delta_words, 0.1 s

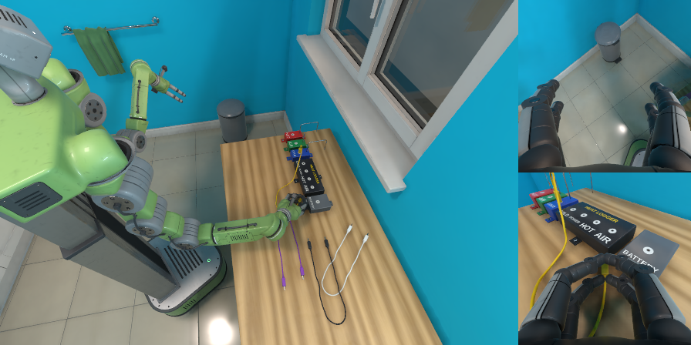R 146 897 516, 50 50 71, 82 0 -58, 0, tips 18 -4 145, 18 5 145, -18 8 146, -18 -7 146. L -501 747 1110, 12 82 57, 87 19 -45, 126, tips 18 74 147, 18 -74 147, -18 -74 147, -18 74 147. Base. Camera 924, -3 80 60, 100 3 0

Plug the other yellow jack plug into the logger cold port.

R right 1 up 1 away 1 tipaway 0t500529480i500459467m500457466r500543466 L right 0
